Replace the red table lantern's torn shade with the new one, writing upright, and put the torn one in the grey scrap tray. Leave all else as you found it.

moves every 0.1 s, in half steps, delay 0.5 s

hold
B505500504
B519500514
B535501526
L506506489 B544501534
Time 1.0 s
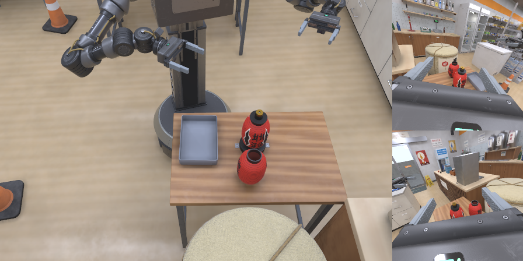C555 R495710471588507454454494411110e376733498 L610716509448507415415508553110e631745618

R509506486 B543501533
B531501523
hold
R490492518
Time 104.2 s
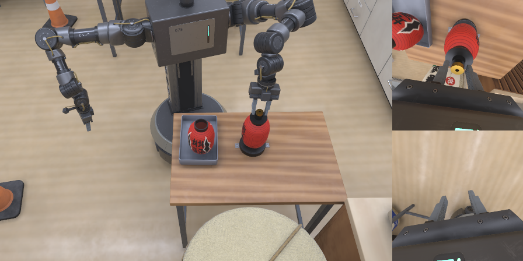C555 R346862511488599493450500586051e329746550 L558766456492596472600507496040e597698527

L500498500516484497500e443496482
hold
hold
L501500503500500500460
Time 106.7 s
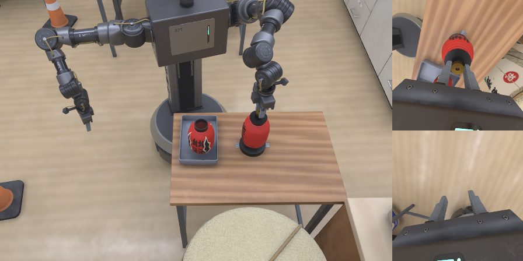C555 R346862511488599493450500586051e329746549 L558766456500600500513500401029e570689520

L499502504500628500500e502502501
L499502504502628501500e503504499
L501500504502628501500e500502500
L501500504502630501500e500500500
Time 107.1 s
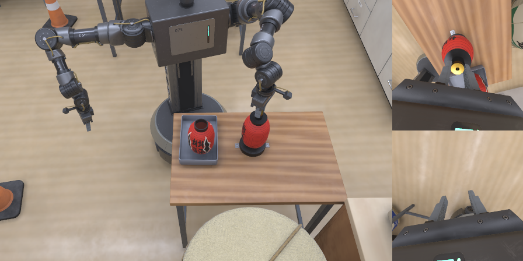C555 R346862511488599493450500586051e329746549 L558766456500600500435500424029e570689520

L501500504500630500500e499498502
L501498504500628500500e499498502
L501498503500628500500e500498500
L501498503500628500500e500498500
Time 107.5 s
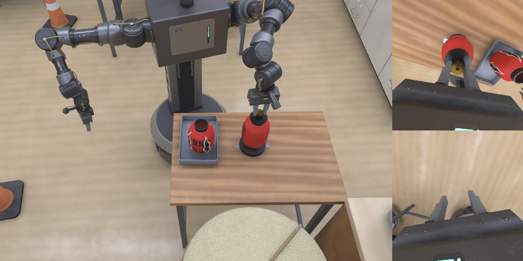C555 R346862511488599493450500586051e329746550 L558766455500600500400500496029e570689520

L501496503500628500500e500500500
L501496503500628500500
L501496503500628500500
L502494501500628500500
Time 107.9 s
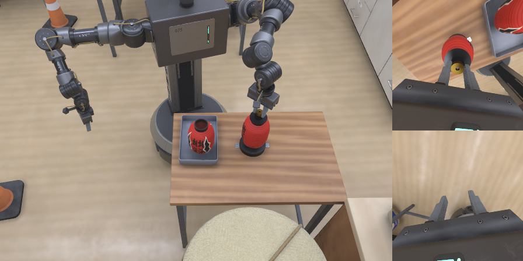C555 R346862511488599493450500586051e329746550 L558766456500600500423500564029e570689520

L502494501501620498500
L504494501500580500500
L502494501500536500500
hold
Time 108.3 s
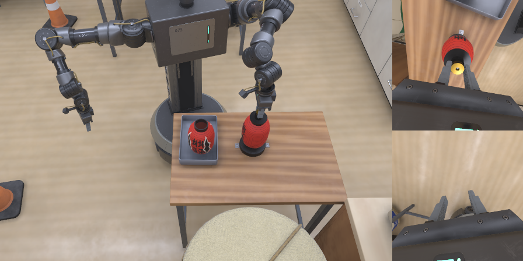C555 R346862511488599493450500586051e329746550 L558766456500600500506500600029e570689520

hold
L502494501498500499510
hold
hold
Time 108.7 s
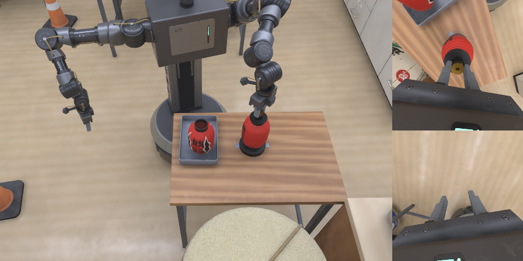C555 R346862511488599493450500586051e329746550 L558766456500600500572500569029e567685522

hold
L500502500501492498500
L500502500500454500500
L500502500500410500500
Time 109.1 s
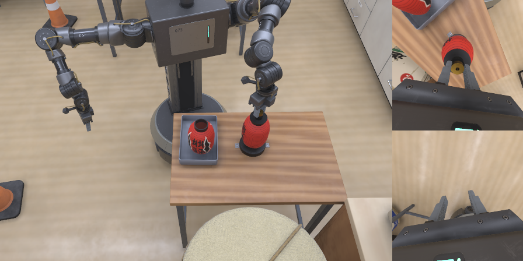C555 R346862511488599493450500586051e329746550 L558766456500600500574500567029e567685523

L500502500500382500500
L502502501500372500500
L500502500500372500500
L502502501500372500500
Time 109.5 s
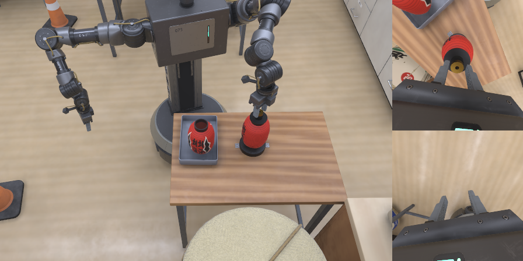C555 R346862511488599493450500586051e329746550 L558765456500600500574500568039e567684523

L500502500500374500500
L500502500500374500500e507512492
L500502500500372500500e503504497
L500502500500374500500e500498500
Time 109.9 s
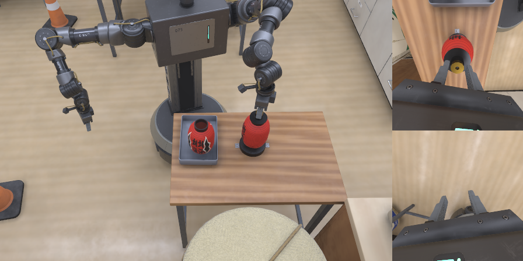C555 R346862511488599493450500586051e329746550 L558766456500600500516500599039e569688521

L499502502500374500500e500500500
L502500501500372500500e500502500
L502500501500374500500e500500500
L500500500500372500500e500500500
